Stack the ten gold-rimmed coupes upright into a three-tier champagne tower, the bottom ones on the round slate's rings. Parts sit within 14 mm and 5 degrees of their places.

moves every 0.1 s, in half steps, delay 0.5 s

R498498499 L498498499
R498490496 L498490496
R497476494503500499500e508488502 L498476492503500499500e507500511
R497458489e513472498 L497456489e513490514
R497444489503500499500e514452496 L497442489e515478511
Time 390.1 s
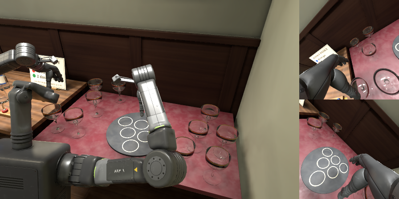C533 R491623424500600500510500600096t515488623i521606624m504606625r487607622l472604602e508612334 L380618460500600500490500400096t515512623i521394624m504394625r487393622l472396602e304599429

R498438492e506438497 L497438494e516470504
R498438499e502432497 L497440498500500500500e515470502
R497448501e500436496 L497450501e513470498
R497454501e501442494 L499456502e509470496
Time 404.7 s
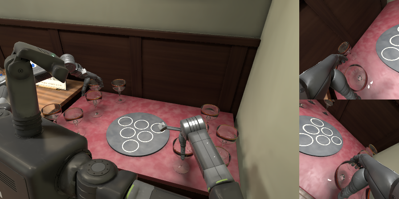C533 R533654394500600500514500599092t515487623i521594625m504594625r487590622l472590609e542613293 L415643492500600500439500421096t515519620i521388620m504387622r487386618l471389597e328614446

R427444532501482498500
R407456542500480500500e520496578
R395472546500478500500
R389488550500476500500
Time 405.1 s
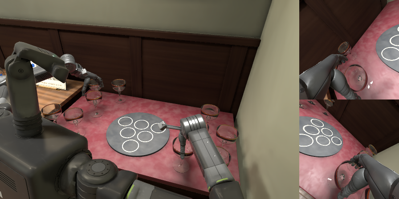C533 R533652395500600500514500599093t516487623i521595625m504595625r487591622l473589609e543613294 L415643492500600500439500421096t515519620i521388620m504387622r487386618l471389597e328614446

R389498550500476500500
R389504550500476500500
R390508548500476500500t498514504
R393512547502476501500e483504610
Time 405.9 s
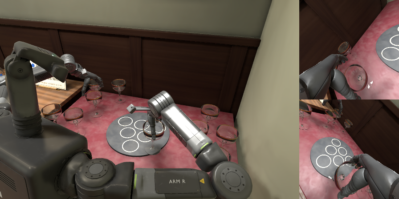C533 R498642411501600500487500599091t516488623i521594625m504595625r487591621l473589609e547614326 L415643492500600500439500421096t515519620i521388620m504387622r487386618l471389597e328614446

R476500509500490500500
R489498503500494500500
hold
hold
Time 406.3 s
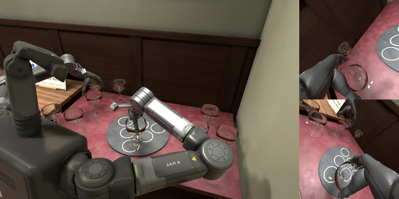C533 R479645420500600500471500596090t514489623i521594625m504595625r487592621l473589609e544615346 L415643492500600500439500421096t515519620i521388620m504387622r487386618l471389597e328614446

hold
hold
R502498497
hold
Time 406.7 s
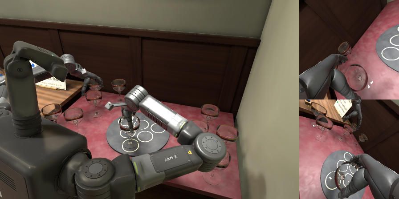C533 R473645422501600500463500593090t514489623i521594625m504595625r487592621l473589609e542616352 L415643492500600500439500421096t515519620i521388620m504387622r487386618l471389597e328614446

R502498497
hold
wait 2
R499504497 L501508498
R499510497t500512503i499490500m501494500r501498500 L501520498
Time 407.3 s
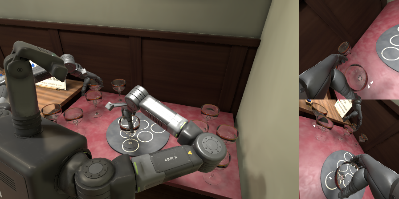C533 R473646422500600500463500593090t514489623i521594625m504595625r487592621l473589609e542616351 L415643492500600500439500421096t515519620i521388620m504387622r487386618l471389597e328614446

R500516496 L500532500
R501514498 L500534500t500496502i500502502m500503502r500502502l500503502
R501512498 L501534498t500491504i500508504m500509503r500508504l501508506
R499510497 L502528497t500488505i500513505m500513503r500513503l501510507
R500506496 L499520497t500489503i500514503m500512502r500513502l501509506
R500504496t500510503i499494501m500497500 L499514497t500491501r500511500l500508504
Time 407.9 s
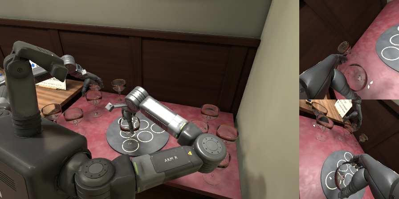C533 R473647422500600500463500593090t514489623i521594625m504595625r487592621l473589609e542617351 L415645492500600500439500421096t515519620i521388620m504387622r487386618l471389597e328615446

R501506498t500503501i500498500m500499500r500499500 Lt500504499i500501500m500501500r500506500l500504502
R501506498t500499500i500501500m500501500r500501500 Lt500501500i500501501m500501500l500502501
R501506498i500501500m500501500r500502500l500501500 Lt500495502i500504502m500502500
Rt500499499i500501500m500502500r500502500l500502499 Lt501488503i500507502m500503500
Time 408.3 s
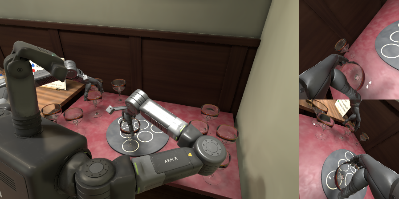C533 R473650422500600500463500593091t514488623i521593625m504594626r488591621l473589609e542618351 L415652492500600500439500421096t515511623i521395624m504396625r488395621l472396602e327617445

Rt500497498i500502500m500502500r500503500l500503499
Rt500494496i500507500m500507500r500507500l500508497 Li499508502l500501500
R501492498t500491495i500518496m500515497r500515498l499517492
R501482498t497493496i499519493m500514496r500516496l499518490 Lm500503500
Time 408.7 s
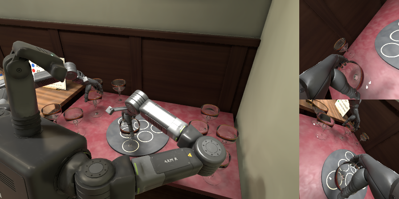C533 R473650422500600500463500593094t515486622i521594625m504595625r487592621l473589609e542619351 L415654492501600500439500421096t515511623i521399625m504400625r488405621l472403606e327618445

R501466498t500497499i499512495r500512497
R502456497t501501500i500502498l499508495
R517454491t504503501 L501496498
R535460483500502500500t503504502i500497501 L502490497
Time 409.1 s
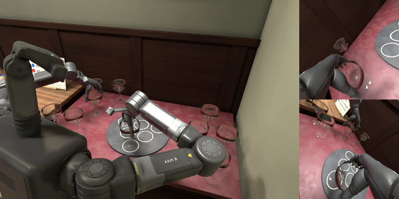C533 R473651422500600500463500593096t515483620i521599625m504599626r487596622l473592608e542619350 L415654492501600500439500421095t515509624i521398625m504401625r488405621l472404607e327618445

R557468473 L512474486
R574472464500504500500t498502501i500498501 L526456474
R589480456500504500500e521490406 L549442459
R599486451500506500500 L565440447
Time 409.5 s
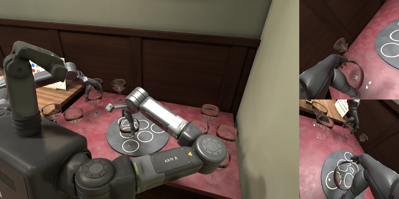C533 R473646422500600500463500593096t514477617i521616620m504613622r487613618l472607600e542617351 L415654492501600500439500421095t515509624i521398625m504401625r488405621l472405607e327618445

R607492450500506500500 L580454433
R609496449500506500500 L586474425t499491502e571484529
R609500449500506500500 L592490419e583486529
R609500447 L591498421e587490524
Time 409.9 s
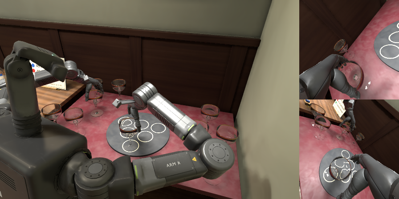C533 R483639418501600500464500593096t517481619i521613621m504613622r487613618l471610598e545614342 L417650490500600499439500421095t515509624i521398625m504401625r488405621l472405607e328617446

R608502448500504500500 L591504421e595496519
R610504448500506500500 L591506421e600496515
R609506447500506500500 L588510421
R608508448498506499500 L582510429
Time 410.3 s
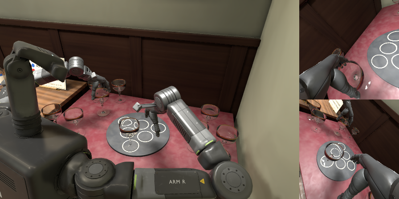C533 R503638408500600500468500595096t515482619i521613621m504613622r487613618l471610598e547614320 L432642479500600500439500421095t515510624i521398625m504401625r488405621l472405607e340614452

R604506451498506499500 L568508442
R601506452498506499500 L549506454
R596506453 L531504469
R586508457501504498500 L518500480
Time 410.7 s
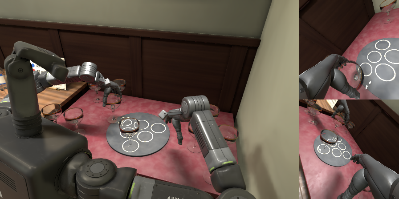C533 R525638398500600501471499596096t515482619i521613621m504613622r487613618l471610598e545613302 L450643463500600500439500421095t514510624i521398625m504401625r488405621l472405607e358612456

R569508468501506498500 L508500491
R553506475
R534504485498504499500 Lt501490502
R521502491 L497496501
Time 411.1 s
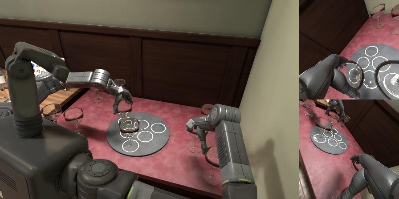C533 R547640389500600500475500597096t515482619i521613621m504613622r487613618l471610598e542612293 L465645451500600500439500421095t514510624i521398625m504401625r488405621l472405607e375613456

hold
R501500498
hold
hold
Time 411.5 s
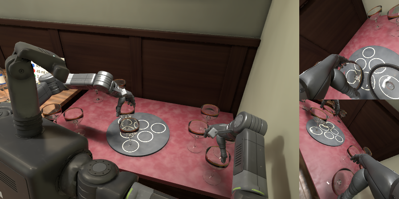C533 R562642382500600501478499598096t515482619i521613621m504613622r487613618l471610598e541612289 L468645448500600500439500421095t514510624i521398625m504401625r488405621l472405607e378613456

hold
hold
hold
R495496501 L496496500
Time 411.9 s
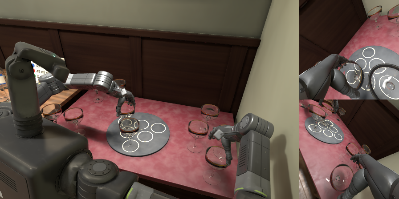C533 R565643381500600500479500598096t515482619i521613621m504613622r487613618l471610598e541612290 L468645449500600500439500421094t515509624i521398625m504401625r488405621l472405607e378613456

hold
hold
R497496498
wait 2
R498508499 L499504495
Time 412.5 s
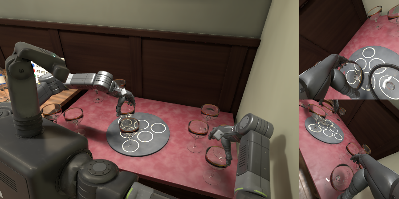C533 R565643381500600500479500598096t515482619i521613621m504613622r487613618l471610598e541612290 L468645449500600500439500421094t515509624i521398625m504401625r488405621l472405607e378613456

R501520498 L500512491
R501532498 L500518488
R500534500t500502501i500496502m500497501r500497502l501493505 L500516488
R498534499t500507504i500490505m500491504r500491503l501489507 L499514490
R497530498t500510505i500487504m500488503r500487503l501488507 L499512495
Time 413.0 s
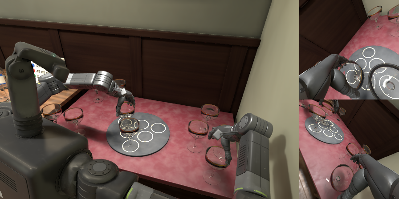C533 R565643381500600500479500598096t515482619i521613621m504613622r487613618l471610598e541612290 L467645449500600500439500421094t515509624i521398625m504401625r488405621l472405607e378613456

R497520498t500510504i500488503m500489502r500489502l500492504 L498508499e501498498
R498512499t500511502r500493501 L498504499t500493502i500506501m500502500l500501501
R498506499t500498499i500501500m500494500r500495500l500498501 Lt500498500i500502500m500501500l500500501
Rm500495500r500496500 L498502499t500499500i500499500m500499500r500499500l500499500
